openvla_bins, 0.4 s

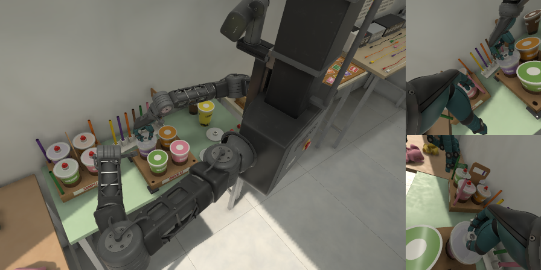R -261 13 1298, 4 69 72, -100 0 5, 19, tips 15 30 124, 25 63 126, 6 64 125, -10 42 56. L -349 123 1116, -6 67 74, 48 67 -57, 89, tips 14 5 124, 24 -98 126, 6 -99 125, -10 -40 66. Base. Camera 1151, 6 -67 -74

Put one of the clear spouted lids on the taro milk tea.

130 131 131 129 117 138 10 128 128 128 128 127 128 128 128 128 128 129 128 128 128 128 128 128 128 236 128 128 128 128 128 128 128 128 128 128 128 128 128 128 128
